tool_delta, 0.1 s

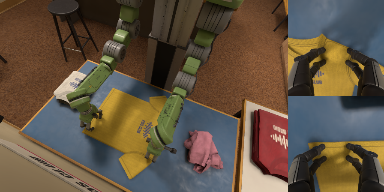R -236 775 306, 0 100 0, 41 0 91, 53, tips 18 -35 147, 18 34 146, -18 35 146, -18 -35 146. L 97 777 159, 0 100 0, -41 0 -91, 54, tips 18 35 147, 18 -35 146, -18 -35 146, -18 35 146. Base. Camera 1615, 5 85 53, 100 -6 0

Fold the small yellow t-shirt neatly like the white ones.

R500500500500500500501i500500500m500500500r500500500 L500501503500500500501t500500500i500500500m500500500r500500500
